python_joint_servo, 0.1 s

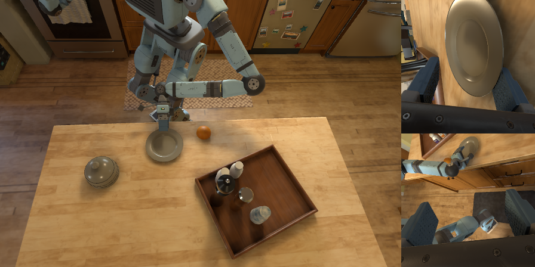R joints 55 20 -33 135 -106 89 42, 402 -38 1361, 20 80 -57, 78 -48 -39, 94. L joints 13 63 -52 124 -10 -91 -166, 453 447 978, 61 59 -53, -38 -37 -85, 74. Torso joints 443. Camera 771 866 1879, -40 -27 -88, -65 76 6
right.servo_j([0.953, 0.353, -0.573, 2.362, -1.857, 1.556, 0.741])
right.gripper.move(0.094)
left.servo_j([0.234, 1.100, -0.908, 2.168, -0.174, -1.591, -2.894])
left.gripper.move(0.074)
torso.move(0.443)

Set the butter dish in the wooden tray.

left.servo_j([0.232, 1.104, -0.905, 2.171, -0.173, -1.586, -2.887])
left.gripper.move(0.034)
